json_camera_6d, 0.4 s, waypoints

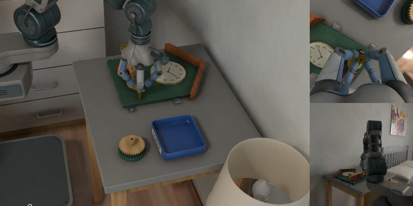R -47 -66 1356, -3 74 67, -100 0 -5, 28, tips 0 -23 157, 23 0 157, 0 24 157, -24 0 157. Base. Camera 937, 4 -74 -67
{"arm": {"position": [-0.047, -0.066, 1.356], "rotation": [0.031, 0.674, -0.738, -0.999, -0.004, -0.046], "gripper": 0.028, "thumb": [0.000, -0.023, 0.157], "index": [0.023, 0.000, 0.157], "middle": [0.000, 0.024, 0.157], "ring": [-0.024, 0.000, 0.157]}, "base": [0.000, 0.000, 0.000]}

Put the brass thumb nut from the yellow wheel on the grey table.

{"arm": {"position": [-0.047, -0.066, 1.356], "rotation": [-0.004, 0.675, -0.738, -0.999, -0.029, -0.022], "gripper": 0.010, "thumb": [0.000, -0.020, 0.157], "index": [0.017, 0.000, 0.156], "middle": [0.000, 0.017, 0.156], "ring": [-0.020, 0.000, 0.156]}, "base": [0.000, 0.000, 0.000]}
